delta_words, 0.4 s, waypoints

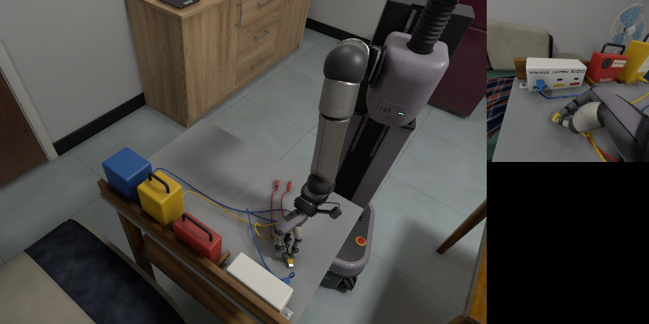R 173 766 393, 12 79 -60, -98 0 -20, 0, tips 13 31 105, 14 47 105, 5 37 63, -8 34 55. Base. Camera 788, 5 73 68, 100 -7 0

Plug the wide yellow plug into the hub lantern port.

R left 3 down 1 away 3t500500500i500501500m500500500r500500500 B500500500
